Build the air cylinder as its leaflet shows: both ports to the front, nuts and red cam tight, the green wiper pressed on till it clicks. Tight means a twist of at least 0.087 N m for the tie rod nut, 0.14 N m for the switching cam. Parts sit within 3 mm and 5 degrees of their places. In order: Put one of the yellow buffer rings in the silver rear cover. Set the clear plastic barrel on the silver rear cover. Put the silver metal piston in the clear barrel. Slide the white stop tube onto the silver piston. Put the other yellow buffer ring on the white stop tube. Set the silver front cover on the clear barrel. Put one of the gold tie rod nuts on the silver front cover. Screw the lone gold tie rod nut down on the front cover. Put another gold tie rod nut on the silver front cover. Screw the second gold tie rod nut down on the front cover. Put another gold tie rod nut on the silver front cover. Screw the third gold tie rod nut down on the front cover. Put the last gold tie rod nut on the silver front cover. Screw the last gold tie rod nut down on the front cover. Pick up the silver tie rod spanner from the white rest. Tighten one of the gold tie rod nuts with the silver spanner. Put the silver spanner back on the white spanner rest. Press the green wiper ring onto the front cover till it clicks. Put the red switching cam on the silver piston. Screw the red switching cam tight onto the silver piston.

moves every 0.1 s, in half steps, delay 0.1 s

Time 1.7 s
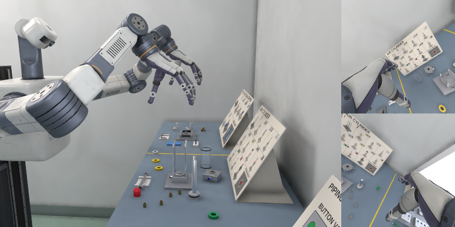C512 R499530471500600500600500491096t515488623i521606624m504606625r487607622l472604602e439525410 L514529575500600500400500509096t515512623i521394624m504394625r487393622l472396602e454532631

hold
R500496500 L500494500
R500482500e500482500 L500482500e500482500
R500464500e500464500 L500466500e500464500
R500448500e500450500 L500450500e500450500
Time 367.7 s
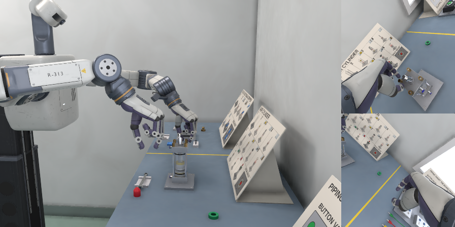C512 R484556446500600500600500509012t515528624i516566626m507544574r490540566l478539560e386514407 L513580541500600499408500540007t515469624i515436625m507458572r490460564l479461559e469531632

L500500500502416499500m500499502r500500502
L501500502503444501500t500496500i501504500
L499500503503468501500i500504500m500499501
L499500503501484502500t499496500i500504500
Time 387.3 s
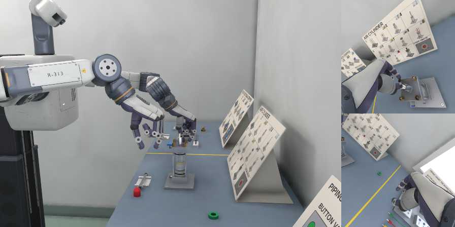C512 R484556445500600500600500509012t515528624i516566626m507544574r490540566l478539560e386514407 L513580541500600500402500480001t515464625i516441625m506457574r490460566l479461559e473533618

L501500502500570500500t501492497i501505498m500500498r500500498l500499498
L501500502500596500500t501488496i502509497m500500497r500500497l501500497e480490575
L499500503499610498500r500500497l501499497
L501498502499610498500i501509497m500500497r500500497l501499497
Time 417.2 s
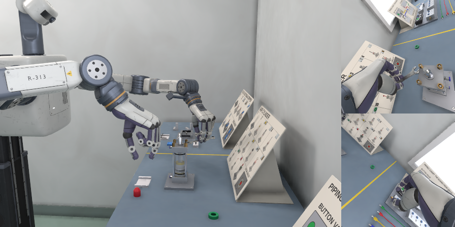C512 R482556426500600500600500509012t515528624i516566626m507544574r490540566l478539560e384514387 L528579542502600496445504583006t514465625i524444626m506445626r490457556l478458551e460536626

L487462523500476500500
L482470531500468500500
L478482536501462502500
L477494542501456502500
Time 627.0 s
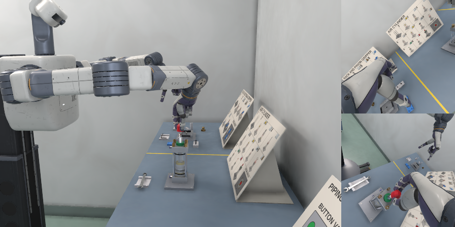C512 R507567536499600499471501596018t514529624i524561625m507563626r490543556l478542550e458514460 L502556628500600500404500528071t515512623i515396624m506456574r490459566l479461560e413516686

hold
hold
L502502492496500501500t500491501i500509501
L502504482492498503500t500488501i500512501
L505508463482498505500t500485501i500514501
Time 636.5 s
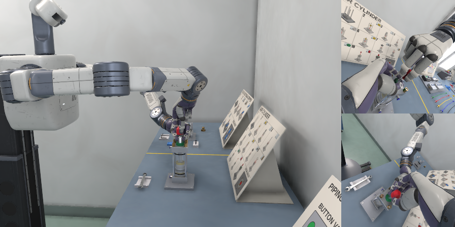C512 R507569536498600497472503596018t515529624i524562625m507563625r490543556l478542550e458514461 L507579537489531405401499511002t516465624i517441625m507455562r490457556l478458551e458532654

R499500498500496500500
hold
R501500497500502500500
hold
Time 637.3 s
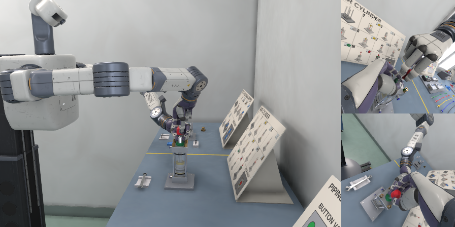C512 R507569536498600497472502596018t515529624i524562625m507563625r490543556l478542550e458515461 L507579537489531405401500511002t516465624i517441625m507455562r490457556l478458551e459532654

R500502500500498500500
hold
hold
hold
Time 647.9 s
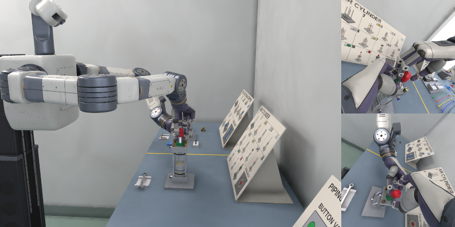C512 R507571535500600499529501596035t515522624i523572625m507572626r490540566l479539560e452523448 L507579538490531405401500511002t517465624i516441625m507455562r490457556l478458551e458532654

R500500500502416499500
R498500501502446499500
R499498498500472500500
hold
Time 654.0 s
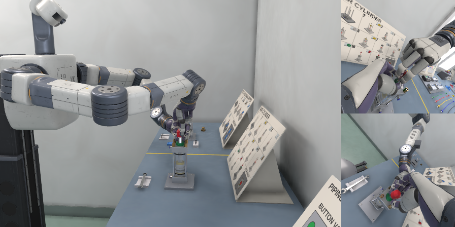C512 R507571536500600500475500597035t515522624i524572625m506572626r490540566l479539559e457531458 L507579538489531405401499511002t517465624i517442625m507455562r490457556l478458551e458532654

hold
Rt500502500i500498500m500497499
R499500498t500505500i500495500m500494499
Ri500495500
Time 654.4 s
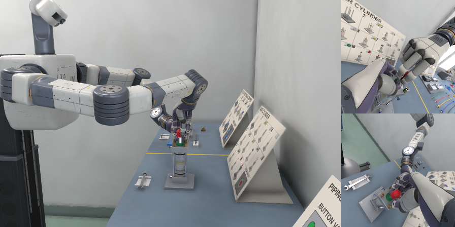C512 R507571536500600500470500596032t515523624i524571625m506570625r490540566l479539559e458531460 L507579538489531405401500511002t517465624i517442625m507455562r490457556l478458551e458532654

Rt500504500i500495500m500496500
Rt500504500i500495500m500496500
Rt500504500i500496500
Rt500503499i500499499m500499499
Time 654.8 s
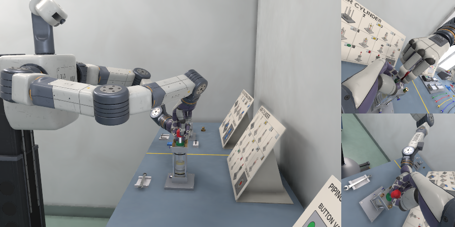C512 R507571535500600500471500596022t515528625i524565626m506565625r490540566l479539559e458531460 L507579538489531405401500511002t517465624i517441625m507455562r490457556l478458551e458532654

Rt501509497i499496498m500496498r500500498l500500499
Rt501516495i499493498m500493497r500500497l500500497
hold
Rr500500497l501500498
R500498500500510500500t501510498i499496499m499495499r500500497l501501498
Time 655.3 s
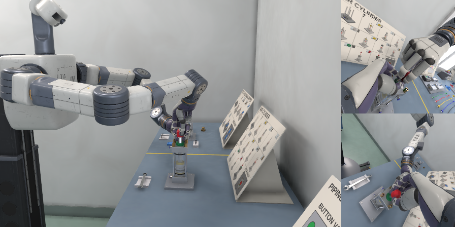C512 R507571535500600499471500596019t515530624i524563625m507564625r490540562l479540556e458531460 L507579538489531405401500511002t517465624i517441625m507455562r490457556l478458551e458532654

R500498500500526500500r500500497l501501498
R499500498500556500500r500500497l500500498
R499500498499586498500t501510497r500500497l500500498
R499500498499604498500e467476433
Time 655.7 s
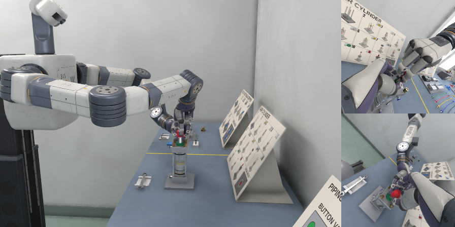C512 R507571535499600499494501600019t515530624i524564625m506564625r491540559l479540554e456532456 L507579538489531405401500511002t517465624i517441625m507455562r490457556l478458551e458532654

R497500499502606499500t501511497i499495499m500494498r499501498l500501498
R499500498502600499500t501512496i499494498m500493497
R499500498502598499500t501514496i499493498m500492497r500501499e491478482
R500500500500598500500i499492498r500502499l500501499
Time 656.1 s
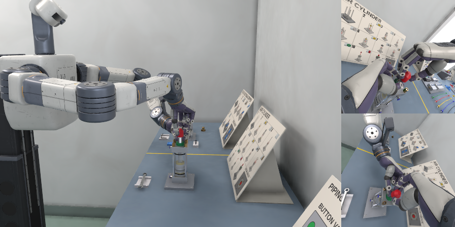C512 R507571535500600499564501577018t515531624i524564625m506565625r490541557l479541551e451526445 L507579538489531405401500511002t517465624i517441625m507455562r490457556l478458551e458532654

R500500500500602500500
R500500500500610500500
R499500498499616498500
R499500498499620498500
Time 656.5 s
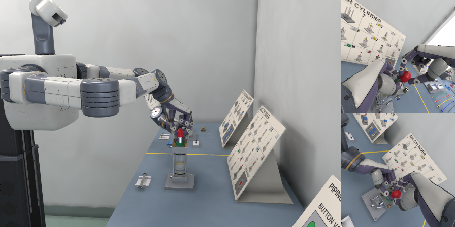C512 R507571536499600500598501518018t516531624i524563625m506564625r490542556l478542551e454524452 L507579538489531405401500511002t517465624i517441625m507455562r490457556l478458551e458532654

R499498498499606498500e538496586
R499498498500580500500
R501498497498546501500t500507498i499496499m500496498
R498500497498520501500t500501500i500501500m500499500
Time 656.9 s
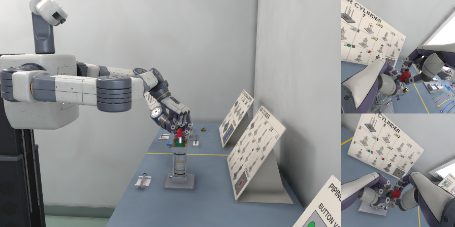C512 R507571536500600500593500464019t516530624i524563625m506564625r490542556l478542551e460524464 L507579538489531405401500511002t517465624i517441625m507455562r490457556l478458551e458532654

Rt500498500i500503500m500502500
Rt500496500i500504500m500504500
R499500498500500500500t500493500i500507500m500507500r500499502l500499501
Rm500505500r500497503l501497503
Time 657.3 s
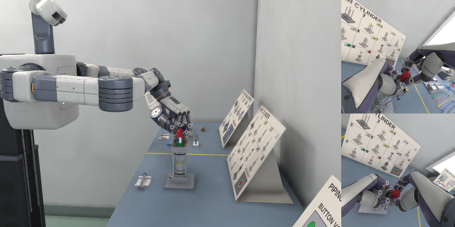C512 R507571535500600499592500461028t516525624i524569626m506569625r490542557l478542551e460524465 L507579538489531405401500511002t517465624i517441625m507455562r490457556l478458551e458532654

Rt499497500r500499506l500499504
Ri499500500r500499504l500499503
R500500500500492500500r500500503l500499505
R500500500500478500500r500500502
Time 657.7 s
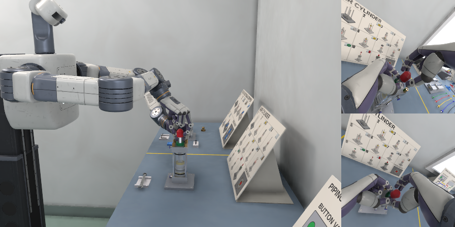C512 R507571536500600499593500462034t515522624i524572626m506572625r490540562l478539556e460524465 L507579538489531405401500511002t517465624i517441625m507455562r490457556l478458551e458532654

R499500498500450500500r500500502l501500504
R499500498501416502500r500500502e471496428
R498500497501390502500r500500502
R499498496503382501500r500500502
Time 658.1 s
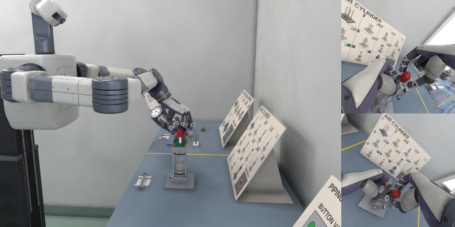C512 R507572536499600499600501509034t515522624i523571626m506572625r490540565l479539560e456524454 L507579538490531405401500511002t517465624i517441625m507455562r490457556l478458551e458532654

R501496497502386499500e465494437
R502498499502396499500
R502496499503402501500
R500500500503406501500
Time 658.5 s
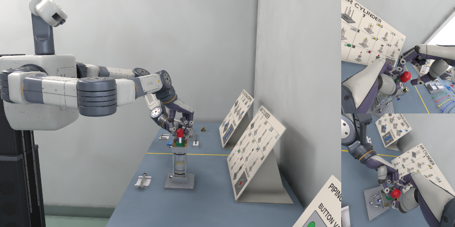C512 R507571535499600498570502571034t515522624i523571626m506572625r490540566l479539560e451524446 L507579538490531405401500511002t517465624i517441625m507455562r490457556l478458551e458532654

R502498499503406501500
R501500502503402501500
R500498500503396501500
R500500500503394501500
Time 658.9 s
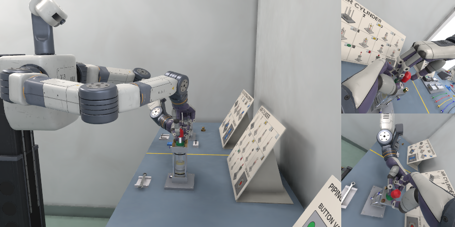C512 R507571535500600499514501599034t515522624i523571626m506572625r490540566l479539560e453530450 L507579538490531405401500511002t517465624i517441625m507455562r490457556l478458551e458532654

R500498500502414499500
R500500500500442500500
R500500500500472500500
R499500498
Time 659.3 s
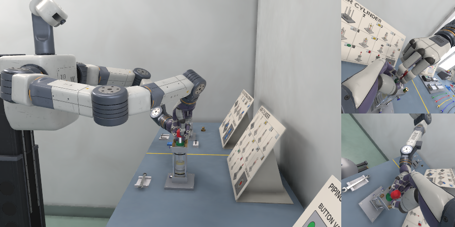C512 R507571536500600500471500596034t515522624i523571626m506572625r490540566l479539560e457532460 L507579538489531405401500511002t517465624i517441625m507455562r490457556l478458551e458532654

R499500498500498500500
Rt500504500i500495500m500495500
hold
Rt500504500i500494500m500495500
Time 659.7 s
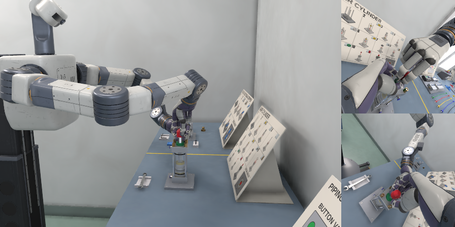C512 R507571535500600500470500596029t515524624i523569626m506569625r490540566l479539560e458532460 L507579538489531405401500511002t517465624i517441625m507455562r490457556l478458551e458532654

Rt500504500i500495500m500495500
Rm500496500
Rt500504500
Rt500503499i500497499m500498499
Rt501509498i499494498m500495498r500501498l500500498
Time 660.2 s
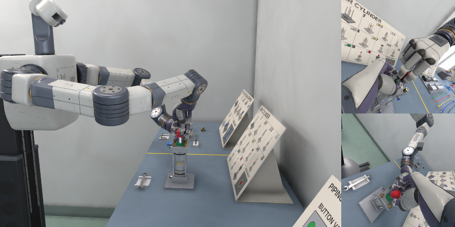C512 R507571535500600500471500596020t515528624i524563626m506564626r490540566l479539560e458532460 L507579538489531405401500511002t517465624i517441625m507455562r490457556l478458551e458532654

R500500500500504500500t501515495i499491497m500492496r500500497
R500500500500516500500t501516495r500500497l501500497
R499498498500536500500i499491497m500492497r500500497
R499498498499568498500r500500497l501500497
R499498498499596498500r500500497e466482431
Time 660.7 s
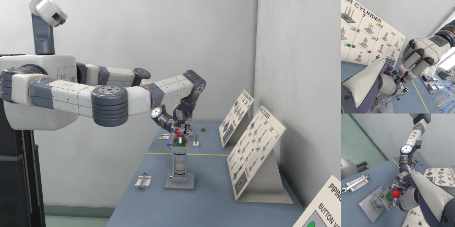C512 R507571536500600500480500598018t515530624i524562625m506563625r490540562l479539557e457532458 L507579538489531405401500511002t517465624i517441625m507455562r490457556l478458551e458532654

R499498498500606500500t502516496i498492498r500500497l500500498
R499498498502602499500r500500497l500500498
R499500498502598499500
R499500498499598498500t503515495r499501498l500501498
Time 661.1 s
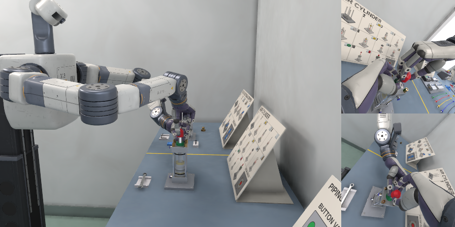C512 R507571536499600499549501587018t514530624i524562625m507564625r491540558l479540553e451527446 L507579538489531405401500511002t517465624i517441625m507455562r490457556l478458551e458532654

R499500498500600500500t503514496
R499500498500606500500t502512496m499492497
R499500498500612500500i499492497r500502499l500501499
R499500498497618499500t501511497
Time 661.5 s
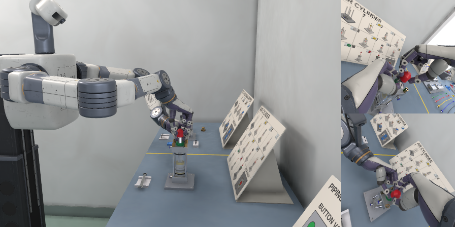C512 R507571536499600500589501546018t516530624i524563626m506564625r490541557l479541552e452524447 L507579538489531405401499511002t517465624i517441625m507455562r490457556l478458551e458532654

R499500498497618499500t501512496l500501499
R499498498497596499500t501514496i498491498m500492497r500501499e534494576
R499498498499566498500t501515496
R499498498499534498500i498491497m500492497
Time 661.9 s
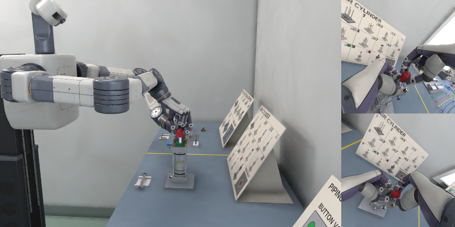C512 R507571536500600500597500475018t516530624i524562625m506563625r490543556l478542551e459524461 L507579538489531405401500511002t517465624i517441625m507455562r490457556l478458551e458532654

hold
Rt501514496m500493497
Rt501513496i499492498
hold
Rt500507498i499496499m500496499
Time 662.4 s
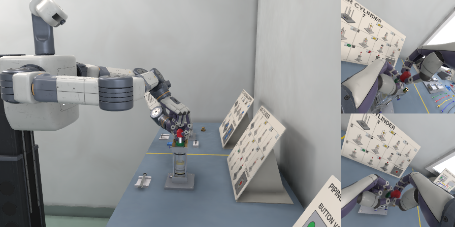C512 R507571536500600500592499461018t516530624i524562625m507563625r490543556l478542551e460524465 L507579538489531405401500511002t517465624i517441625m507455562r490457556l478458551e458532654

Rt500501500i499500500m500499500
Rt500498500i500502500m500502500
Rt500496500i500504500m500504500
Rt500493500i500508500m500508500r500499502l500499501
Ri499508500r500499504l500498504
Rt500497500i500504500m500504500r500498507l501497504
